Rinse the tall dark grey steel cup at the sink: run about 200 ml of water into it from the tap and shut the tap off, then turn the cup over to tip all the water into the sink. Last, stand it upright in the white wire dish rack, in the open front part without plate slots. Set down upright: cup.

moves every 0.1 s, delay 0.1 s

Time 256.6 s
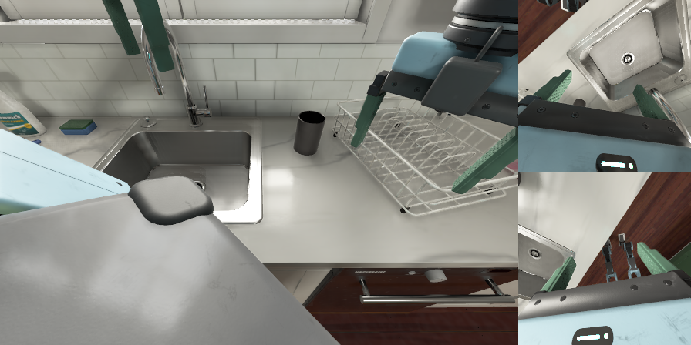C545 R545543297499600499571500430110e582501231 L457523332501600499429501570110e391489296

hold
R504500497 L501503502501503500500
R509499492 L504507504503507499500
R519498485 L508513508506513498500
R528497477 L512519513509519497500
R536497471 L515525516512524496500
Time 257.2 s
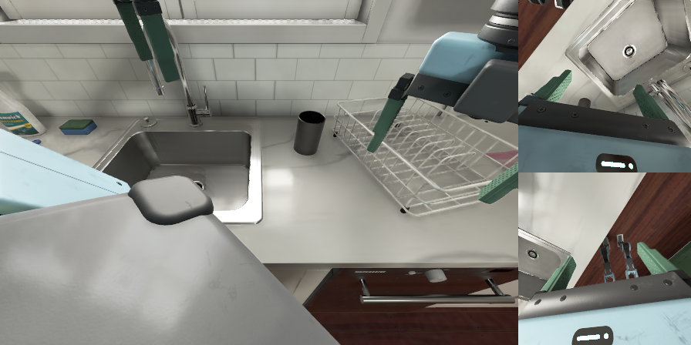C545 R551543293499600499571500430110e586501227 L459527334503600506440497580110e390491298

R540496467e527501463 L517529518513528496500
R542496465e526502459 L518530519514530496500
R543496465e524505459 L519530519515530496500
R543496465e521507460 L519530519514530495500
R543496465e519509460 L519530519514530495500e493547523
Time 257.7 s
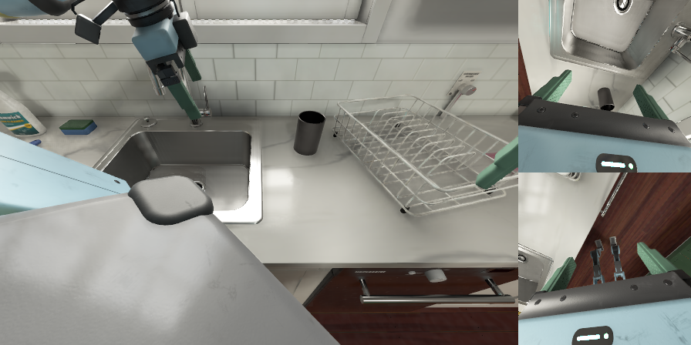C545 R574541274499600500571500430110e601503207 L469543344520595525489477597110e386508311

R543496465e516510461 L519529518514530496500e495545518
R543496465e513510462 L520529517515530497500e495533509
R541496467e510510466 L521527516515530498500e496520503
R537496470e507509470 L522524514516529500500
R529498476 L525521514518527503500
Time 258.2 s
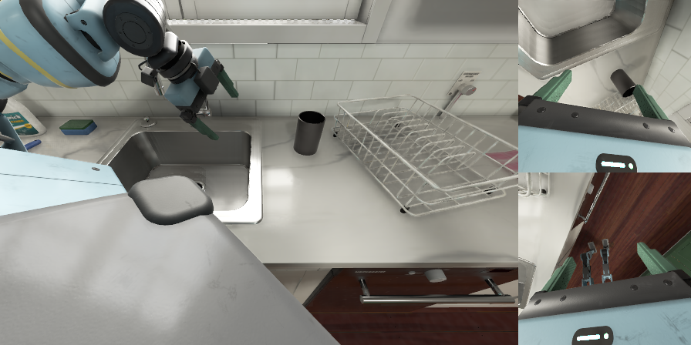C545 R597539256499600500571501430110e609508185 L480559354544584531539451578110e383528319

R520498484 L529516514520525506500
R511499492 L532512513521523508500
L533509513522522509500e541561536
L534508512523521510500e542553529
R500500500 L535507511524521510500e540539521
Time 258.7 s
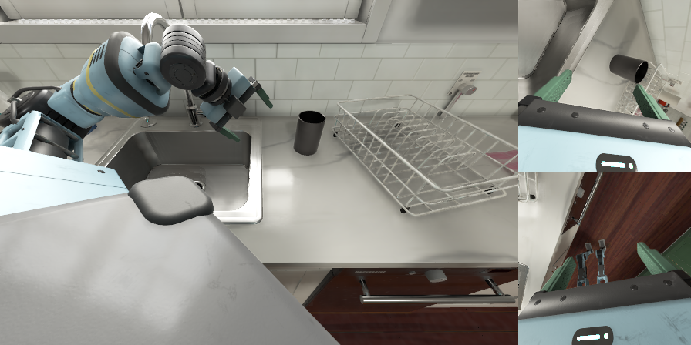C546 R604538249499600499571500430110e611511178 L497566360550576541573437527110e395549334

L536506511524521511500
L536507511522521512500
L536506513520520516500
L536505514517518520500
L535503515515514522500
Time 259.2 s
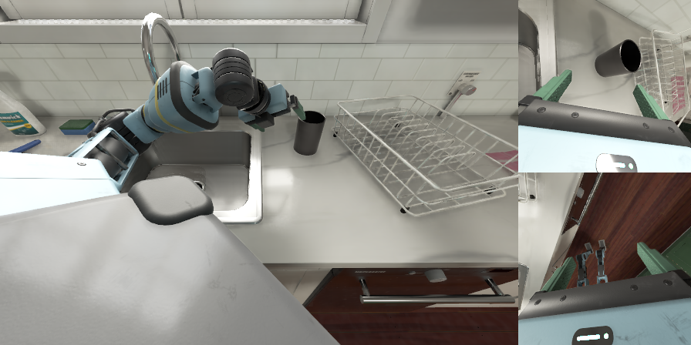C545 R605538249499600499571500430110e611511178 L517570367550570551586459471110e418565343

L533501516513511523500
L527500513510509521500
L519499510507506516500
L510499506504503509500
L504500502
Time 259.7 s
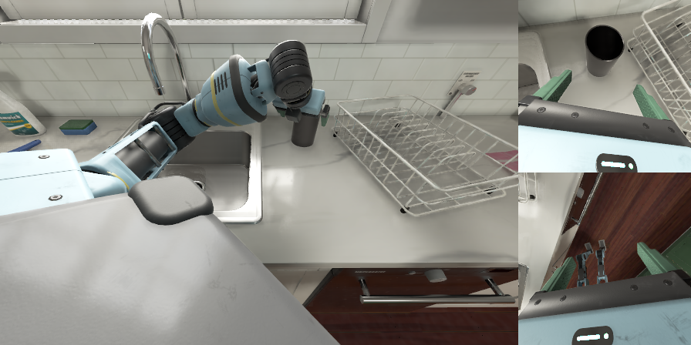C545 R605538249499600499571500430110e611511178 L532570375534574558587499451110e443564349

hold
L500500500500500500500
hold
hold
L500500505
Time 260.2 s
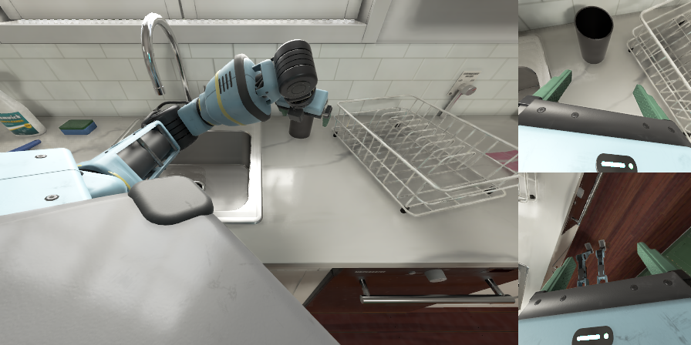C545 R605538250499600499571500430110e611511178 L532570375533574558587500451110e446563349

L500500512
L501499522500499499500
L502499532
L503501538501499500500
L503503539
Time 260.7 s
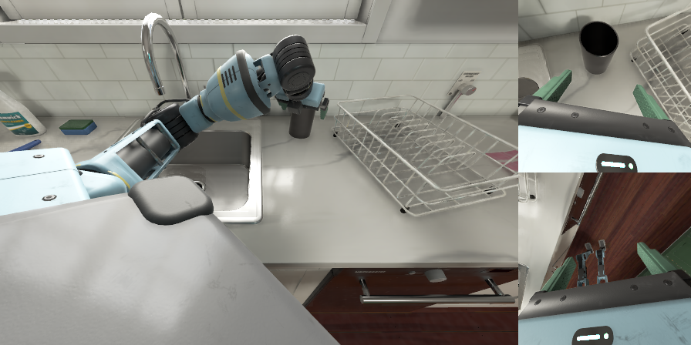C545 R605538250499600499571500430110e611511178 L533570387533574559588500452110e446562349

L505508535501500499500
L508514529501500499500
L509520523
L510522519
L510523518
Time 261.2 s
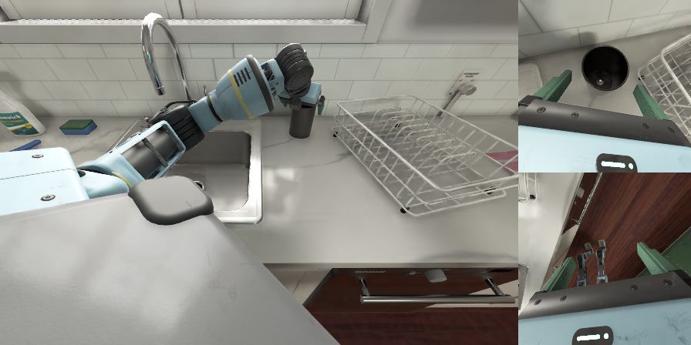C545 R605538250499600499571500430110e611511178 L537577403533573560588500452110e450563349

L509522518
L508519514
L506514510
L504508506
hold
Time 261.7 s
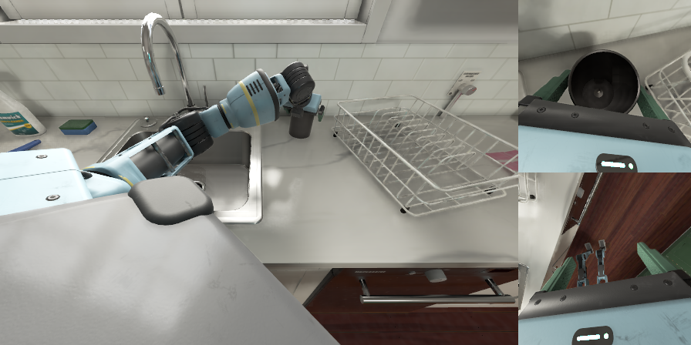C545 R605538249499600499571500430110e611511178 L541587411533573560588500452110e455566347

hold
L500500500500500500460
L500500500500500500460
L500500500500500500461
hold
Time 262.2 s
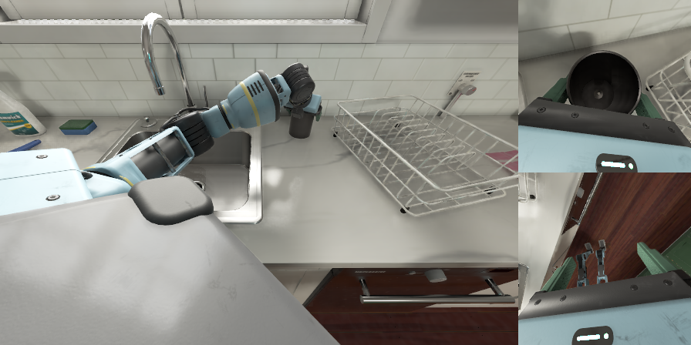C545 R605538250499600499571500430110e611511178 L541587411533573560588500452086e456566347

hold
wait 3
L499495497
L498490492
L495483483
L490481473
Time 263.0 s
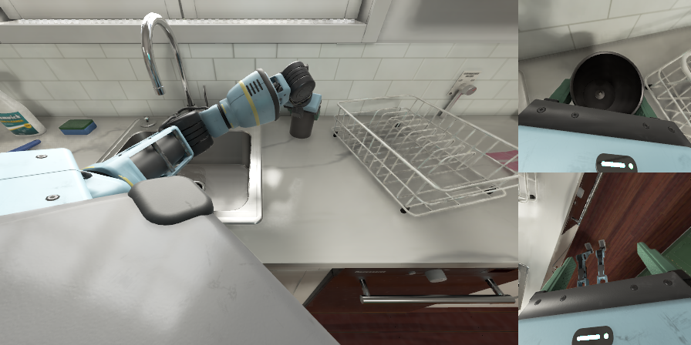C546 R605538249499600499571500430110e611511178 L541585410533573560588500452081e455566347

L482483462
L475487455
L469492451500500500500
L465494453
L458496463500500500500
